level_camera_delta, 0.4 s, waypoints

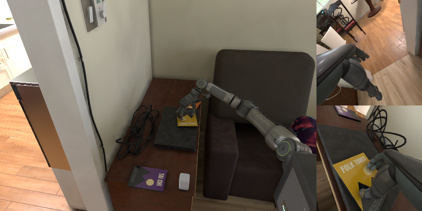R 175 911 1219, -1 100 -1, -91 -2 -42, 76, tips 17 9 147, 28 103 149, 8 102 149, -12 48 78, -26 46 71. L -160 960 280, 0 100 0, 98 0 -20, 114, tips 18 13 147, 25 -124 148, 5 -125 149, -15 -125 145, -33 -123 122. Camera 1719, -2 56 83, 100 3 0

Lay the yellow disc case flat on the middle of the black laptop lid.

R481508482499507500489t501502501i500500500m500500500r500500500l500500500 L500500502
